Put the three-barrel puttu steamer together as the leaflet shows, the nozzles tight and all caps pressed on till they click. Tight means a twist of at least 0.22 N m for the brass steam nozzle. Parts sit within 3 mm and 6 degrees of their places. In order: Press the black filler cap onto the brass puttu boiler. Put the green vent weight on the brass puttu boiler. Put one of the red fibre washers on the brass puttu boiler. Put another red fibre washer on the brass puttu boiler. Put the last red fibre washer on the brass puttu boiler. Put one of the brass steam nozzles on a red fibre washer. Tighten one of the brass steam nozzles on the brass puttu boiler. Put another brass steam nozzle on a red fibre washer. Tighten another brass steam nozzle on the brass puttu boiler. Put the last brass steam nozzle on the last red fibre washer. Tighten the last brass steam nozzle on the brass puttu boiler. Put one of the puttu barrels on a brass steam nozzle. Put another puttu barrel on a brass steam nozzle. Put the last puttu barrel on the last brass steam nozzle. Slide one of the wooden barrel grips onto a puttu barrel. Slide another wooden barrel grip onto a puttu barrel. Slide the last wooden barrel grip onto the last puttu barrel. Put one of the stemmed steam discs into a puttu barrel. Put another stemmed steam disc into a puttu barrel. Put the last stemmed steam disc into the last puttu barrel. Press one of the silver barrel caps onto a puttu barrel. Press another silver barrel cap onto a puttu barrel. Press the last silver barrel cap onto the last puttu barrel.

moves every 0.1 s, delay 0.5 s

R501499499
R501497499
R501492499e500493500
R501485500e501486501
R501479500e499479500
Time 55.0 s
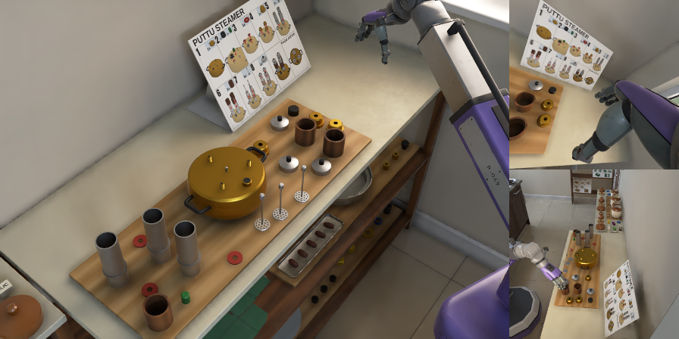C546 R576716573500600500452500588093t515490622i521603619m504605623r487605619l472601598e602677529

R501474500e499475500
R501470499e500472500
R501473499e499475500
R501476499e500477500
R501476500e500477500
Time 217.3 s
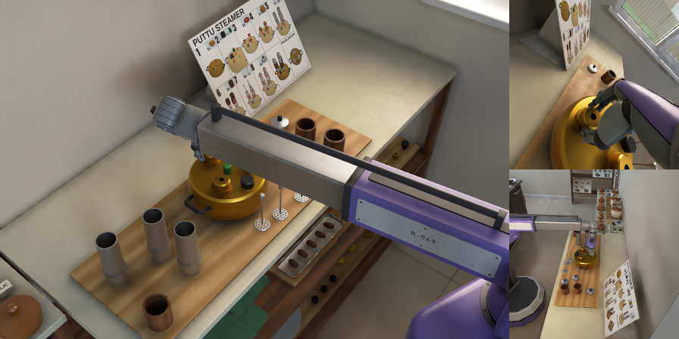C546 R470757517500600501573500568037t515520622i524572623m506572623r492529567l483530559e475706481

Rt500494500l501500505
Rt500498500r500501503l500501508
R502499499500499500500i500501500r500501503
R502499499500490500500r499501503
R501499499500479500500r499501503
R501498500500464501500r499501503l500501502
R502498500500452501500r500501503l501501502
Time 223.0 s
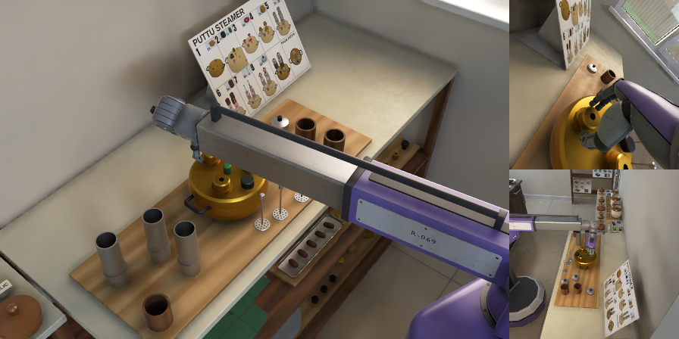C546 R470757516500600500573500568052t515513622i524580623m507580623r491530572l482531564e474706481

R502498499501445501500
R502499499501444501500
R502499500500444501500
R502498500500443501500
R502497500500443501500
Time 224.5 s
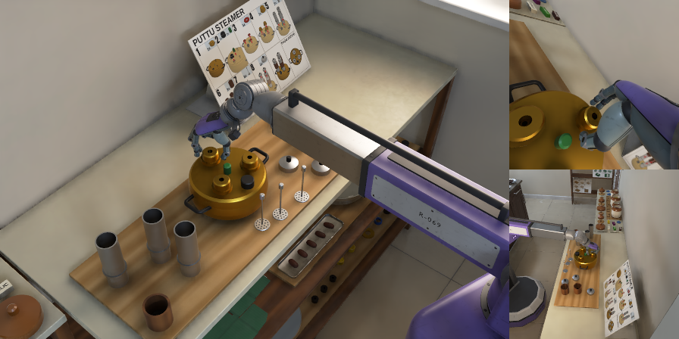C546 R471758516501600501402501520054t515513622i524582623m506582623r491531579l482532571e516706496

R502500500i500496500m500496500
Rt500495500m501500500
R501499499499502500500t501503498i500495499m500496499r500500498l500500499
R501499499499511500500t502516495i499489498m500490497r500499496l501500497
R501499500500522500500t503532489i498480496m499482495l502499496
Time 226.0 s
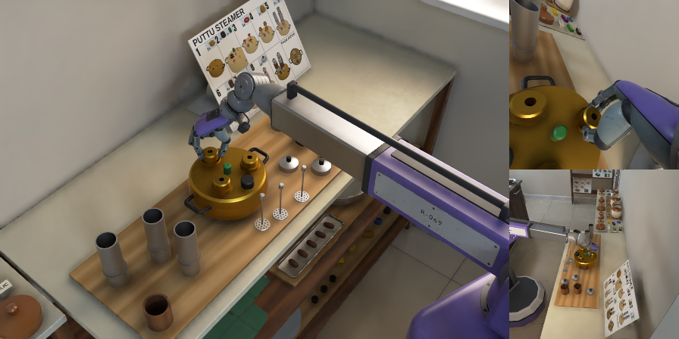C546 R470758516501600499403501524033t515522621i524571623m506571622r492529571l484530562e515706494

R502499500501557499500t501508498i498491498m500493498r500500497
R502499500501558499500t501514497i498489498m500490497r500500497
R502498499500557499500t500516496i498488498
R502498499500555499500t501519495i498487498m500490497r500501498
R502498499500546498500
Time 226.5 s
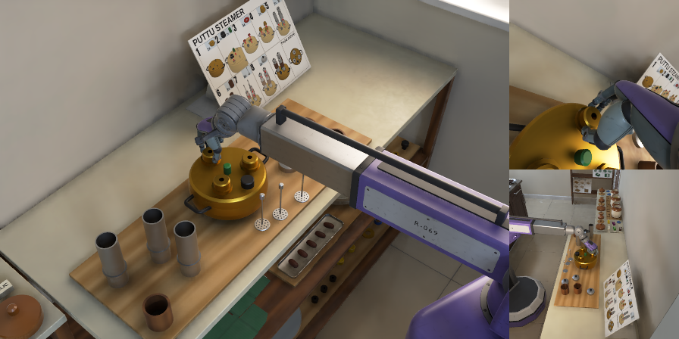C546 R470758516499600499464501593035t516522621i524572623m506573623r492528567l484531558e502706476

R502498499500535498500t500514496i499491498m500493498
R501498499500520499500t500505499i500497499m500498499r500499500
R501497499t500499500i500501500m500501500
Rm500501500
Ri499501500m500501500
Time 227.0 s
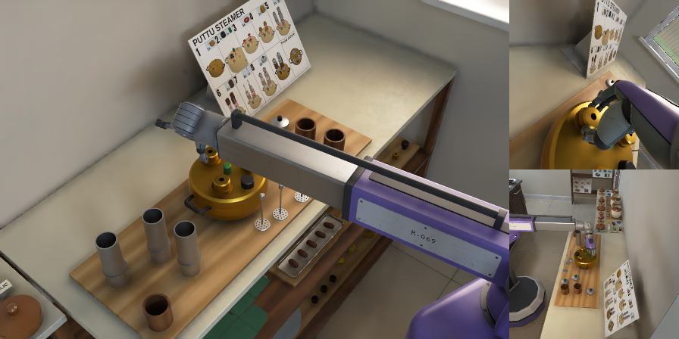C546 R470758517498600500547501588034t516522621i524571623m506571622r492528565l483531557e483706477

Rt500499500m500501500
Rt500497500i500503500m500503500
Rt500493500i500509500m500507500r500500503l500500502
Ri500509500m500507500r499501506l499500505
Rt499497500i500505500l499501510
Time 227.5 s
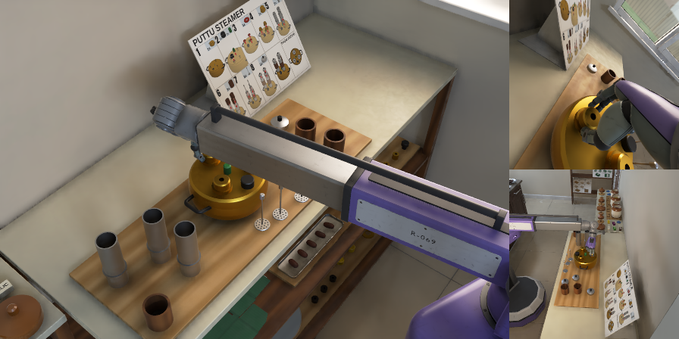C546 R470758516500600501573500568038t516520622i524573623m507573623r492528565l483531557e474706481

R502499500500497500500r499503508
R502499500500487500500r500501503l500501503
R502499499500475500500r500501503l500501502
R501498499500460500500r500501503l500501502
R501498499500449500500
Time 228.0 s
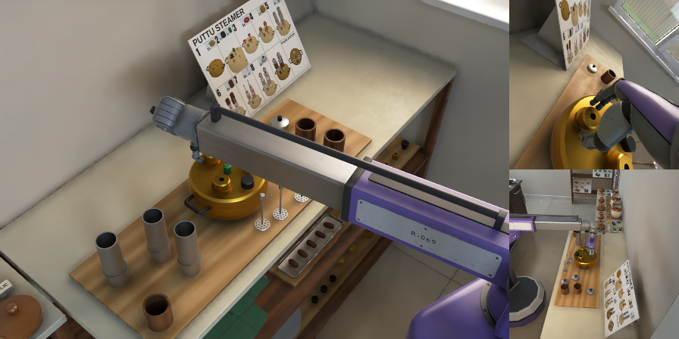C546 R470757516500600501573500568053t516514622i524582623m507581623r492529570l482531562e474706481

R502498500500444501500l500500504
R502498500500443501500
R502498500500443501500l500500501
R502498499500443501500l500500501
R502498500500444502500
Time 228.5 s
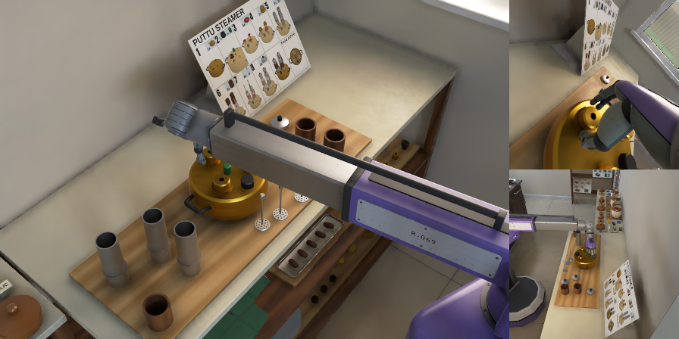C546 R470758516500600500541500591052t515514622i524582623m507581623r492531576l482532567e481706477

R502498501500443502500
R502498501500443502500
R502498501500444502500
R501498501499444502500
R501498501499443501500
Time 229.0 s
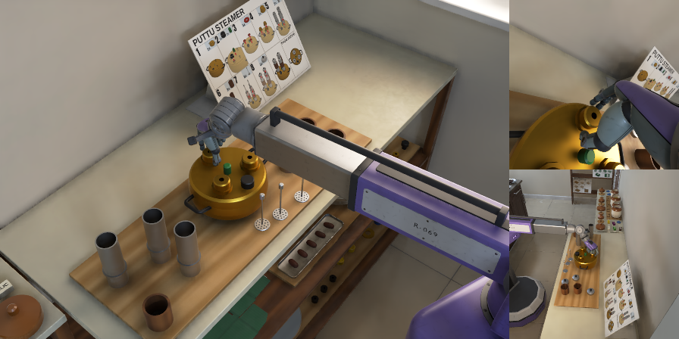C546 R470758516502600499448502586052t515514622i524582623m507581623r492531578l482532570e505706478

R501498501499442501500
R501497500499445501500t500501500i500499500m500498500
R502497501498456501500t500504500i500495500m500495500
R502498500498468500500t500508500i500492500
R502500500499483500500t500508500i500491500m500495500
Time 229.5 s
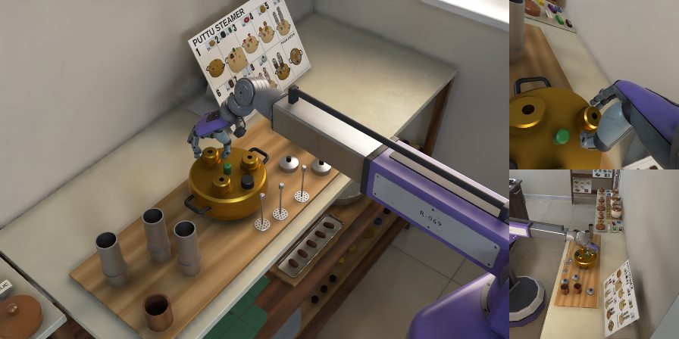C546 R470758516501600501400501497052t515514622i524582623m507581623r492531578l481532570e515706502

Ri500496500m500495500
R501500500t500494500i500497500
R501499500499503500500t501503499i499494499m500497499r500500499l501500499
R501499500499513500500t502517495i498488498m499491497r500499496l501500497
R502499500500526500500t503529490i498483496m499486495l502499496
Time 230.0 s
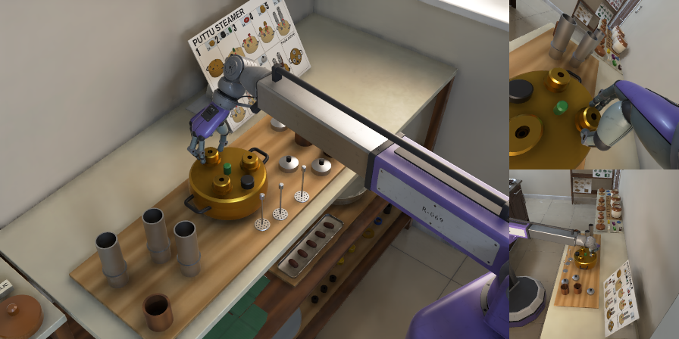C546 R470758516500600501423500436040t515520622i524574623m507576623r492531578l481532570e507706518

R502499500500540500500t502527491r500499496l502499496
R501498500500550500500t501521494i498484497m500487497r500499496l502500496
R501498500501555500500t502522493i498483496m500486496r500499496l501500496
R502499500501557500500i498484497r500499496l501499496
R503499500501557500500t502521494i498486497m500488497r500499496l501499496
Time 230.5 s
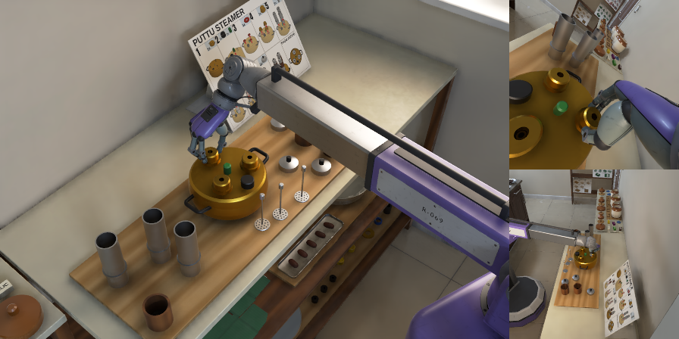C546 R470758516500600500417500445035t516522621i524571623m506572622r492531576l482532568e507707517

R503499500501557500500t501516496i497488498m500491498r500499496l501500496
R502499499501557500500t501512497i497490498m499493498r500499496
R502499499502556500500t500507499i498491499m499494499r500499496
R502499499501557499500t500504499i499493499m500495499r500500496l500500498
R503499500501557499500m500496499l500500499
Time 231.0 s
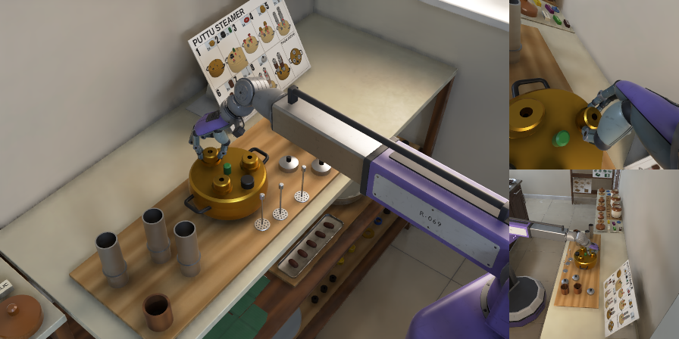C546 R470758516501600499404501528034t515522621i525570623m506572622r492529571l483530562e516707497

R502499500501557499500t500503500
R502498499501557499500t500504500r500501498l500500502
R502498499500558498500t500509498i498491498m500494498
R502498499500554498500t500511497l500500501
R502498499500545498500
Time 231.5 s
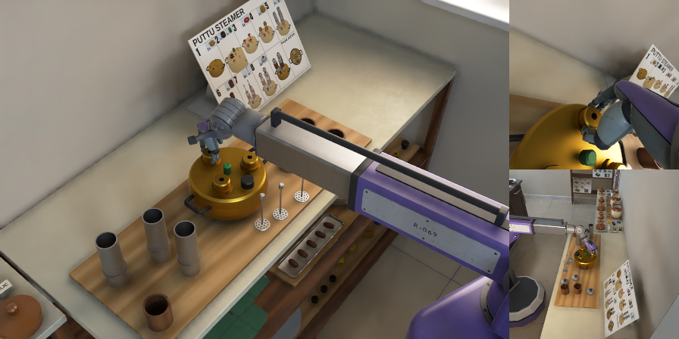C546 R470758517499600499477501597036t516521621i525571623m507573623r492528565l483531557e501707476

R502498498500532499500t500507498i499494499m500496499
R502497498500517499500t500502500i500499500m500499500r499500500
Rt500500501i500501500m500501500r500500501
R501497499t500499500m500501500r500500501
Ri500501500m500501500r500500499
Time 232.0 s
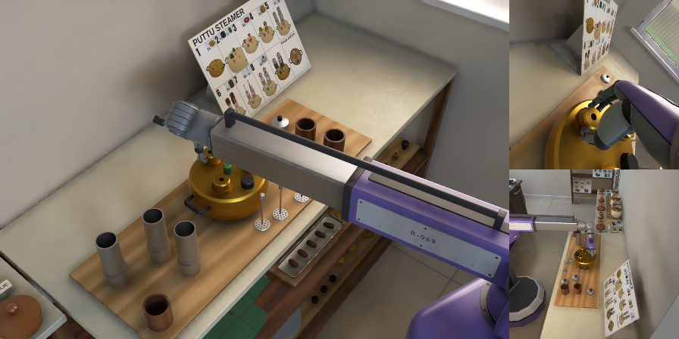C546 R470758517499600500557500582035t516521622i525570623m506572622r492529565l483531557e482707477

Rt500499500m500501500r500500499
Rt500496500i500503500m500504500
Rt500493500i499510500m500508500r500500503l500501504
Rt499495500i499509500r500499506l500500505
Rt499498500i499505500r499501509l500501509
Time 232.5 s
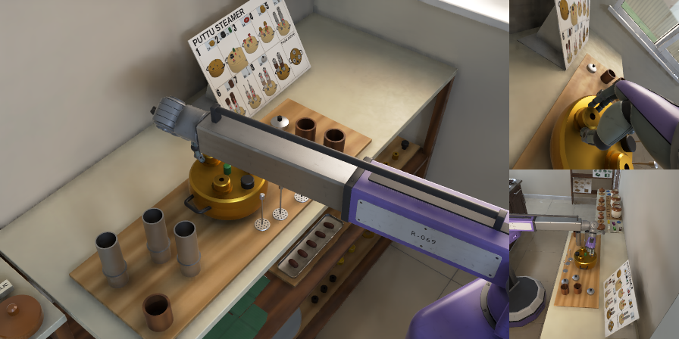C546 R470758516500600501573500568039t516519622i525573623m507573623r492529565l483531557e474706481

R502499499500495500500l500501507
R502499499500484500500r499502505
R501499500500470500500l500501502
R501498500500456501500r500501502l500501502
R502498500500446501500r500501502l500501502
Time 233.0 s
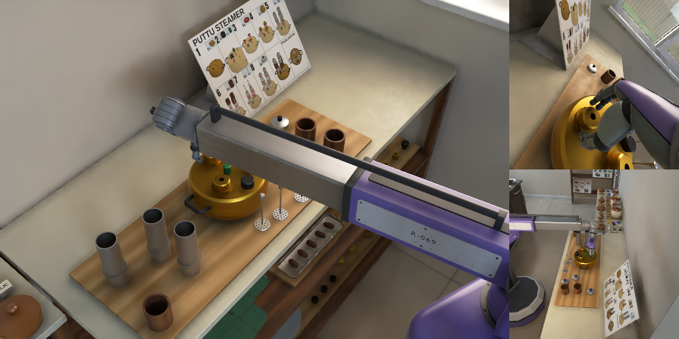C546 R470758516500600500573500568053t515513622i524582623m507581623r492528571l483531563e474707481

R502498499500441501500
R502498499500440501500l500500502
R502498499500441501500
R503498500501441501500
R502498501500441502500l500500501
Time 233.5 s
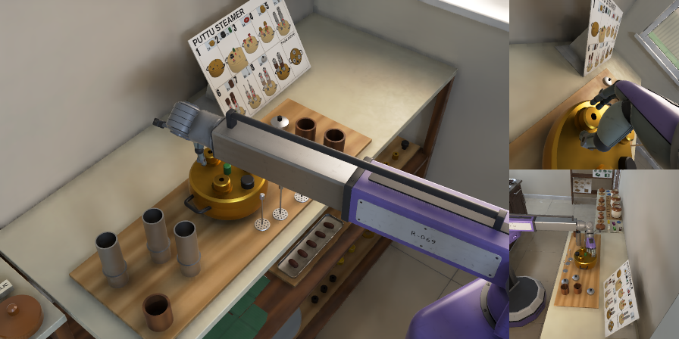C546 R470758516500600500536500593053t515514622i524582623m507581623r491531577l482532568e483707476

R502498501500441502500
R501498501500441502500
R501497501500445502500t500502500i500498500m500497500
R501497501499455502500t500506500i500494500m500494500
R501498501499470502500t500509500i500491500m500491500
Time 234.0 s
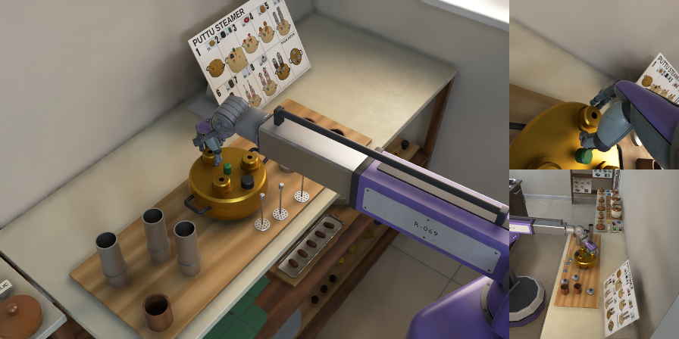C546 R470758516502600500440501580053t515514622i524582623m507581623r491531578l482532570e507706479

R502502500499485501500t500510500i500490500m500489500
R502504500i500494500m500493500
R502504500t500494500i500498500m500499500
R502503500t501505498i499494499m499494498r500499498l501500499
Rt503519494i498487498m499489496r500499496l501499496
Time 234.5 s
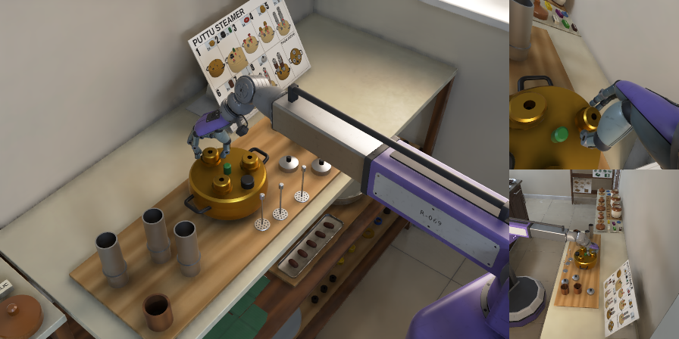C546 R470758516500600501400500505045t515517622i524578623m507577623r491531578l482532570e516706498

R502502500499505499500t503529490i498482496m499484494
R502502500499516499500r500499496l502499496
R502502500500531499500t503530489i498480495m500480493r500499496l502500496
R503502500500546499500r500499496l501500496
R503502500500555500500r500499496l501499496
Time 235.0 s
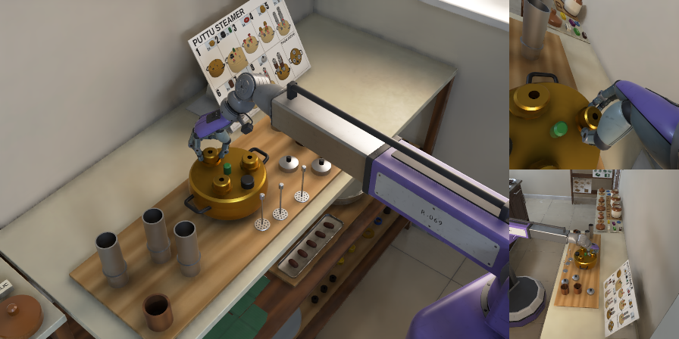C546 R470759516499600501400499497036t515520622i524571623m506572623r491531578l482532569e515708502

R503502499500559500500r500499496l500499496
R503502499500555500500r500499496
R502502499500546499500r500499496l500500498
R502502499500537499500r500500496l500501498
R502502499500533499500
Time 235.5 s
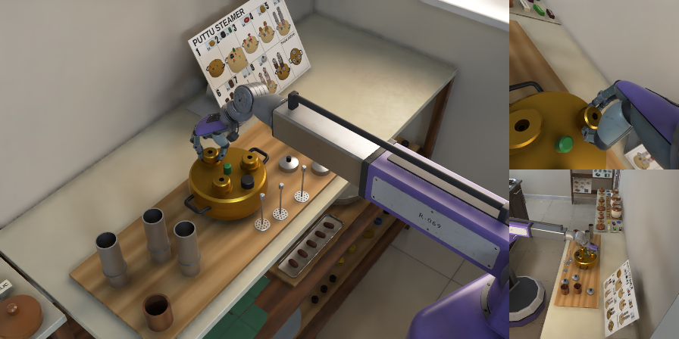C546 R470759517500600500409500542034t515522621i525570623m507572622r492529572l484531562e516708493

R502502499500531499500
R502502499500531499500r500500497
R502502499499532499500
R503502499499532500500
R503502499499532500500
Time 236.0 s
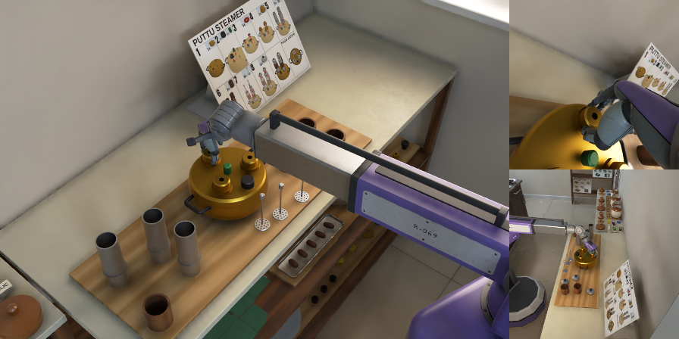C546 R470759517499600500466499594034t515522621i525570623m507572623r492528567l483531557e505708477

R503502499499532500500t508530489m497479493
R503502498499527499500
R504502498499516499500t511530489m497479493
R504500497t507517496i498491498m499488497
R504496497t501502500i500499500m501499500r500500499
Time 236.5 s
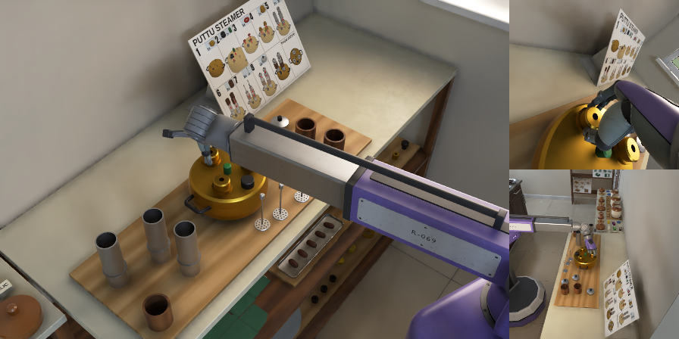C546 R470759517499600501518499598033t511522621i525569623m508572623r492528565l483531557e492708474

R503494498t500499500i500501500m501501500r500500501
Rm501501500r499500500
Rt499499500i499500500m500501500r500500499
Rm500501500r500500499
Rt500496500i499503500m500505500
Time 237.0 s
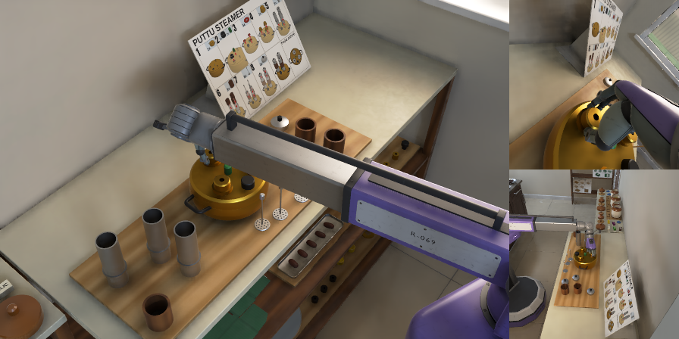C546 R470759517500600501544499590033t511522621i526569623m507572623r492528565l483531557e483708476

Rt502494500i499509500m500508500r500501505l500500506
Rt503493500i498512499m499507499r500501506l500500505
Rt503496500i498507499l499501507
Ri499502500m499500500r500501503l499500504
R501497500t502500500r499501503l500500506
R501492500r499501503l500500505
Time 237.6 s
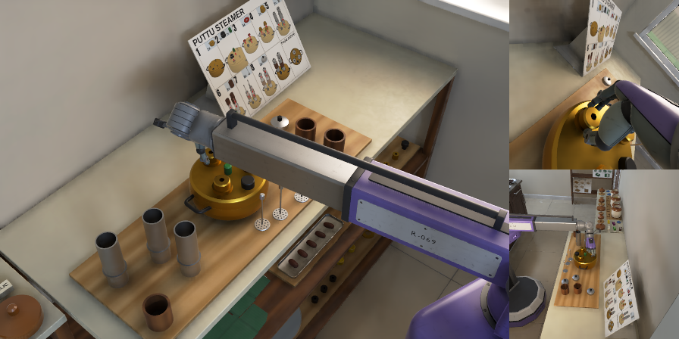C546 R470758516500600500545500589042t511518621i526573623m508577623r492528566l483531557e483707476

R499485496t501496500i500503500m499504500r499501503l500500504
R495480486500498501500r500501503l500501502
R489478473500494500500m500503500l500501502
R483480460500488500500l500501502
R479484452500483500500r500500501
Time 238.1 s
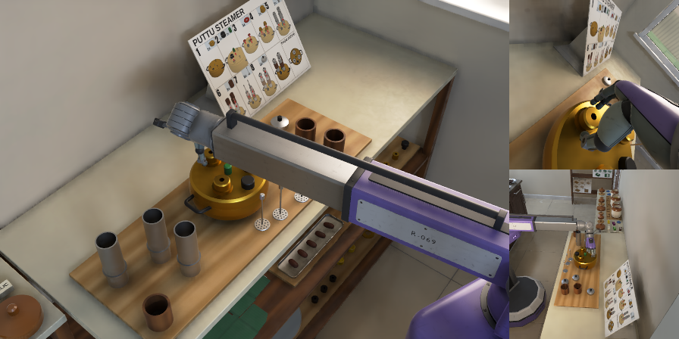C546 R470757516500600500545500589053t515514621i524582623m507582623r492530574l482531566e483706476

R477488449500480500500
R476489449500479500500
R476489448500479501500
R477489449499480501500
R478491452499481500500
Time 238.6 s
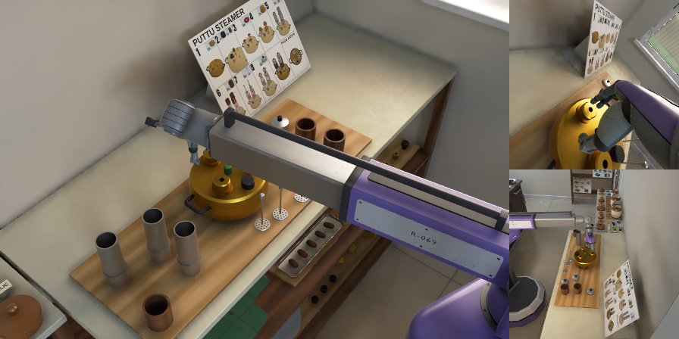C546 R465749505500600500535500594060t515510622i524585623m506586623r491531578l481532570e481698463

R479492454499482500500
R481494457500483501500
R483495462500486501500
R486497468500490500500
R488499474499494500500
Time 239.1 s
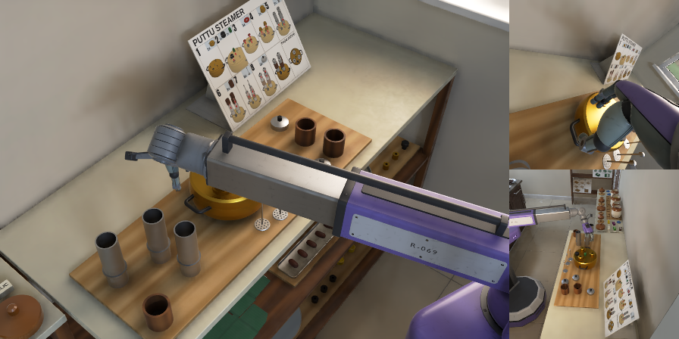C546 R453744480500600500501500600060t515510622i524585623m507586623r491531578l481532570e480694441

R492502481
R496504489
R499504495
R500503498
hold
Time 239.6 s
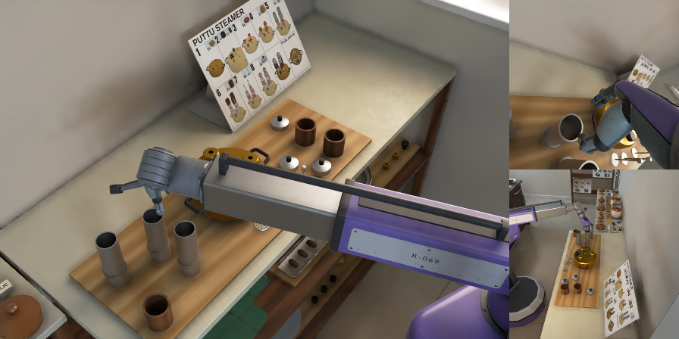C546 R445742462500600501479499598060t515510622i524585623m507586623r491531578l481532570e479693428

hold
hold
hold
hold
R501502500
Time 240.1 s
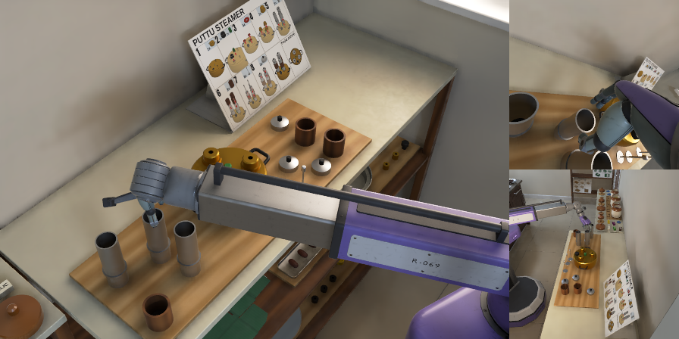C546 R442744456500600500476500597060t515510622i524585623m507586623r491531578l481532570e477694424

R501506500500499501500
R501512500
R501515500
R501513500
R501509500i500498500m500498500
R501505500t500503500i500495500m500495500
R501502500t500507500i500492500m500492500
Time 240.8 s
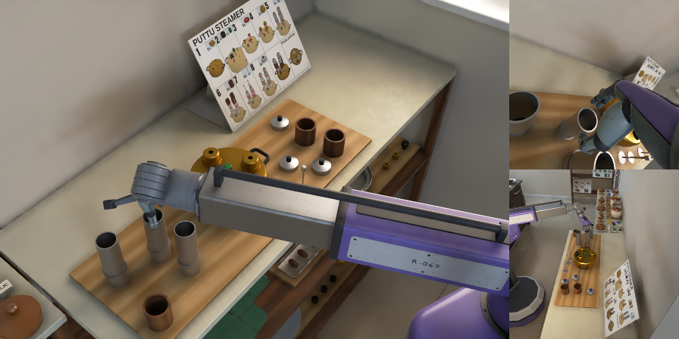C546 R442746456500600500476500597060t515510622i524585623m507586623r491531578l481532570e477696424

R501500500t500510500i500490500m500490500
Rt500509500i500493500
Rt500507500i500495500m500495500
Rt500499500i499497500m500498499r500500499
Rt501507498i499493499m500494498r500499496l501500498
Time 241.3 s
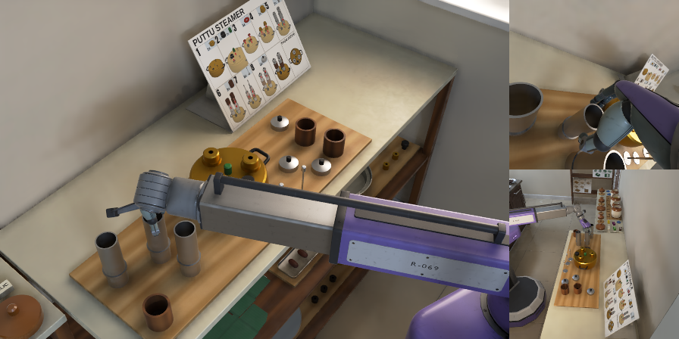C546 R442751456500600500475500597053t515512622i524580623m507581623r491531578l481532570e477701424

Rt501516496i499490498m499490497l502499496
Rt502519496r500499496
Rt502522495i499488498m500489497r500499496l502500496
R501498500r500499496l502500496
R502494500r500499496l501500496
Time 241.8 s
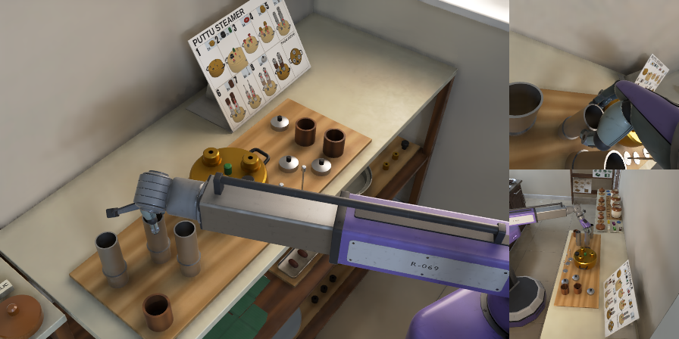C546 R442751456500600500475500597044t515516622i524575623m507575623r491531578l481532570e477701424

R502488501r500499496l501499496
R503479503
R505470507r500499496l500500497
R509462515500499500500
R514460526500496500500m499490498r500499496l500500498
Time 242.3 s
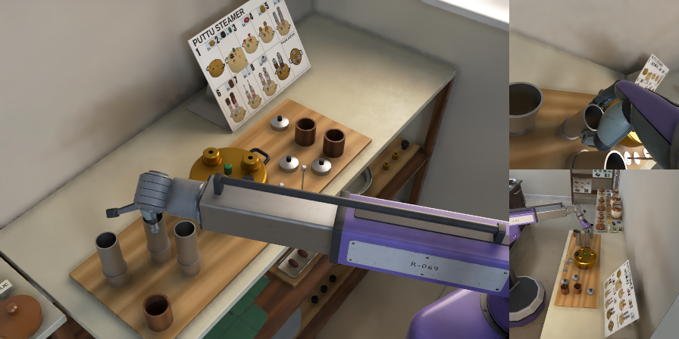C546 R442751456500600500475500597041t515517622i524573623m507573622r492530572l484531563e477701424

R518462535500493500500
R522467541500490500500
R524473545500488500500r500501498
R525478547501488500500
R525481548501488500500
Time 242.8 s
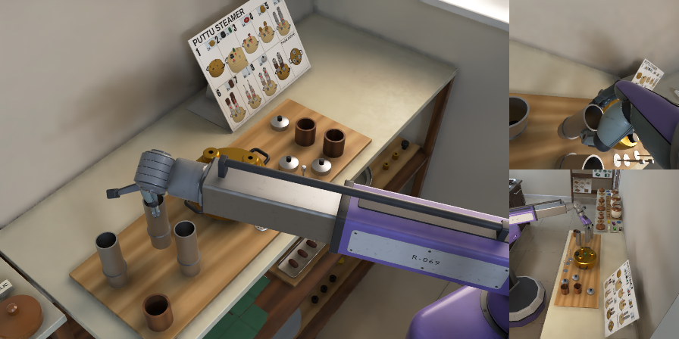C546 R445737462500600500473500596041t515517622i524573623m506573623r492528567l483531558e481688429

R525483549500488501500t501521495m500489497r500501497
R525485548500489501500
R524487546500490500500
R522488541501490500500
R520489537501491500500
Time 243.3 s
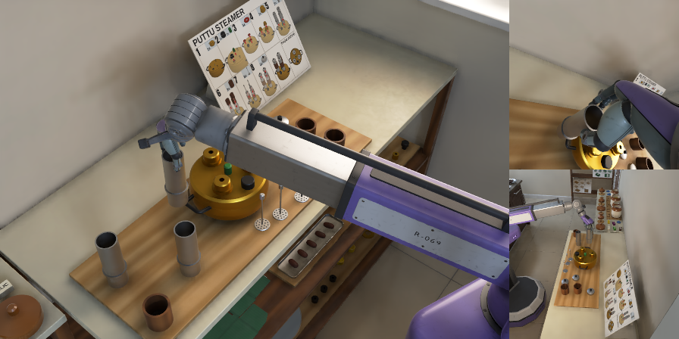C546 R455724484500600500456500590041t515517622i524573623m506573623r492528565l483530557e494678450

R518492533501493501500
R516494528
R512498521500498500500
R509501514
R506503508500500500500
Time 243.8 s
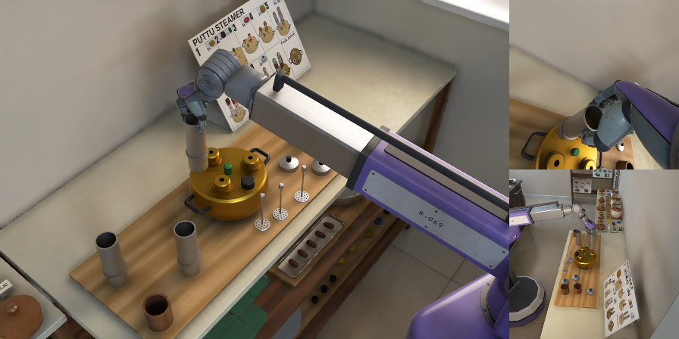C546 R466719506500600500440500580041t515517622i524573623m506573623r492529564l483530557e506673472

R503503503
R502502500
hold
hold
hold
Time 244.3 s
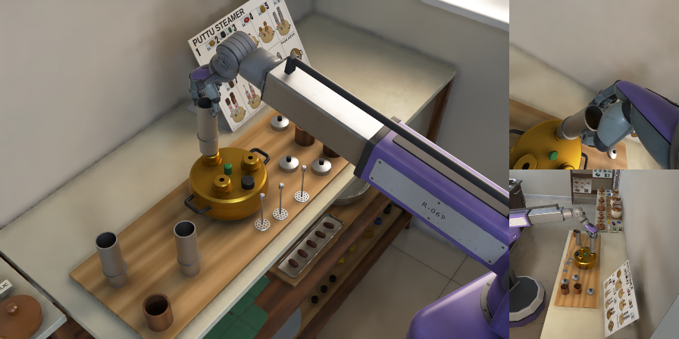C546 R470718516500600500437500577041t515517622i524573623m506573623r492529564l483530557e510672480

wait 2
R500500500500500499500
R500502501500500498500
R500504501
R501506500
R501508499
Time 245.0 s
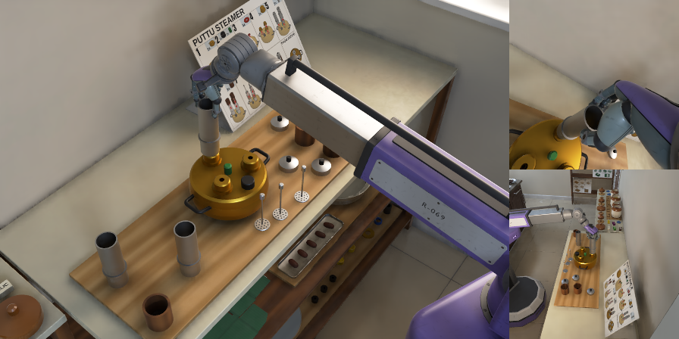C546 R471720516500600500437500578041t515517622i524573623m506573623r492529564l483530557e511674481

R502511499
R502511500
R502510500
R501505500
hold
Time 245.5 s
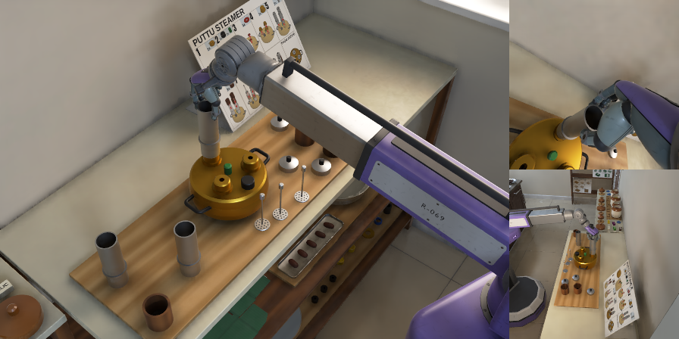C546 R470722517502600500437501578041t515517622i524573623m506573623r492529564l483530557e509675481

hold
Rt500516497i498492499m501492498
Rt500506499i499497500m500497499r500500499
R502498499t500499500i500501500m500501500r501500500
Rr499500500
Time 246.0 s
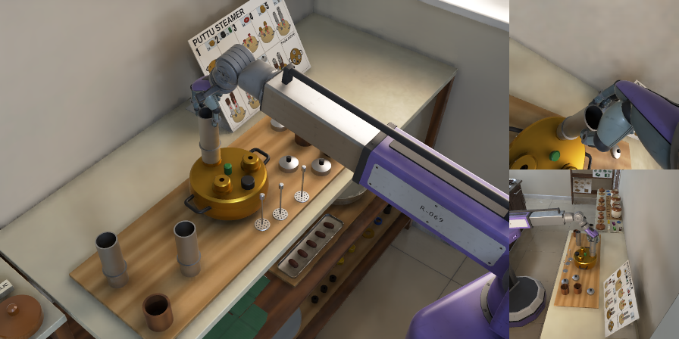C546 R470727517501600500437501578041t515517622i524573623m506573623r492529564l483530557e509680481

Rt500499500m500501500r499500500
R501499500t500499500i500501500
Rt500497500i500503500m500503500r500500499
Rt500493500i500508500m500508500r500500503l500500502
Ri500509500m500510500r500499505l500500505
Rt500497500r499501509l500501510
Rt500501500l500501507
R502496499r499502505
R502491499t500501500r500501503l500501502
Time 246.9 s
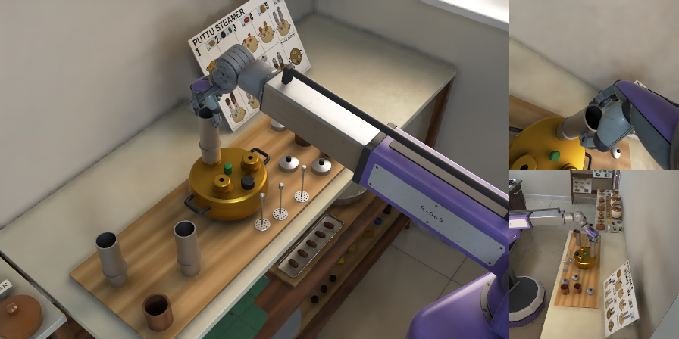C546 R470727517502600500437501578052t515512622i524578623m506579623r492529565l483530557e509680481

R500484497r500501503l500501502
R496477493l500501502
R489478482l500501504
R480487468500499500500
R473498457l500500502
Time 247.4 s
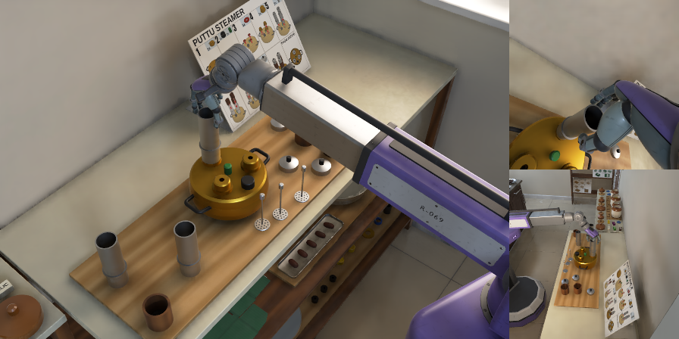C546 R470726517502600500437501578060t515510622i524585623m506586623r491530575l482531566e509679481

R470506453500498501500l500500501
R470509452500498501500
R470511454
R470512453499498500500
R470513454
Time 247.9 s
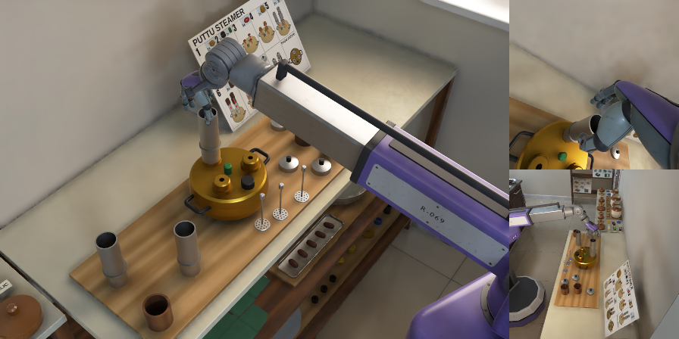C546 R464719508502600500437501577060t515510622i524585623m506586623r492531578l482532570e505673476

R470514453500498501500
R470515453500498501500
R470515454500498501500
R471515455499498501500
R472515456499498501500
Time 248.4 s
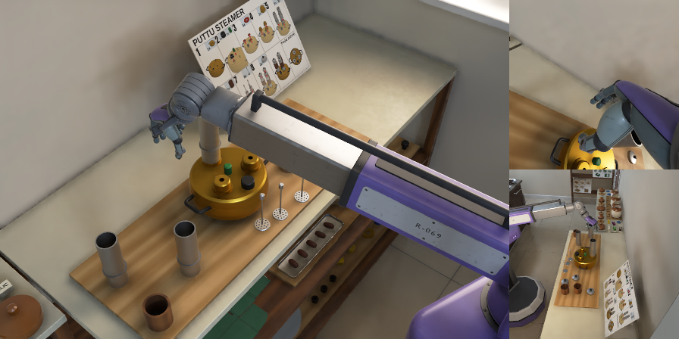C546 R449724485501600500435501576060t515510622i524585623m506586623r492531578l482532570e493677456

R473514458500498501500
R475514461
R477513465500499500500
R481512470
R484511474499499501500
